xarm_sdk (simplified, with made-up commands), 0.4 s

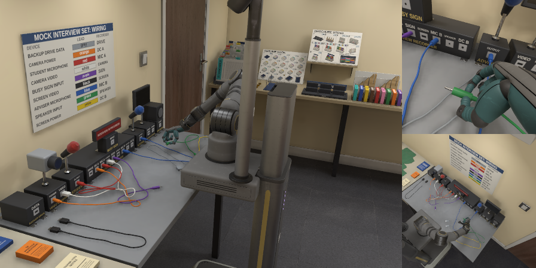R 408 -209 52, 7 54 -84, 99 -13 -1, 1, tips 14 29 90, 17 47 92, 6 38 53. Base. Camera -338 1420 806, 31 -88 -36, -94 -35 4
arm.set_servo_cartesian([407.7, -209.3, 52.1, -179.6, -32.7, 82.2])
arm.set_gripper_position(13)
arm.move_thumb(14.2, 28.6, 90.3)
arm.move_index(16.9, 47.3, 92.1)
arm.move_middle(5.6, 37.5, 52.5)
base.move(0.0, 0.0, 0.0)

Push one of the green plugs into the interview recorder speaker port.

arm.set_servo_cartesian([480.9, -178.8, 76.7, -180.1, -32.1, 54.2])
arm.set_gripper_position(0)
arm.move_thumb(17.0, 42.5, 82.3)
arm.move_index(18.6, 33.1, 83.0)
arm.move_middle(5.6, 37.3, 52.6)
base.move(0.1, -0.1, 0.0)
